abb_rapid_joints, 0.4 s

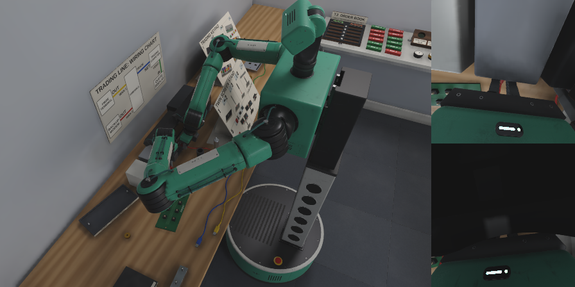R joints 83 3 -115 95 -116 68 -79, 507 84 42, 26 1 -97, 2 -100 0, 14. L joints 72 49 -99 109 67 -72 65, 517 232 40, 5 0 -100, 0 -100 0, 14. Torso joints 677. Base. Camera -59 938 1192, 28 -60 -75, -91 -42 -1
T_ROB_R: MoveAbsJ [82.9,3.4,-114.8,95.4,-116.4,67.6,-78.9], vmax, fine, tool0;
T_ROB_R: g_MoveTo 13.7;
T_ROB_L: MoveAbsJ [71.8,48.6,-99.5,108.7,67.5,-71.5,65.2], vmax, fine, tool0;
T_ROB_L: g_MoveTo 13.7;
Set_torso [676.7];
Set_base [0.0,0.0,0.0];

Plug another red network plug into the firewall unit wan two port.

T_ROB_R: MoveAbsJ [82.9,3.2,-114.8,93.3,-116.4,67.0,-80.6], vmax, fine, tool0;
T_ROB_R: g_MoveTo 0.0;
T_ROB_L: MoveAbsJ [71.9,47.9,-99.0,106.5,67.5,-70.9,64.1], vmax, fine, tool0;
T_ROB_L: g_MoveTo 0.0;
Set_base [-0.1,0.0,0.0];
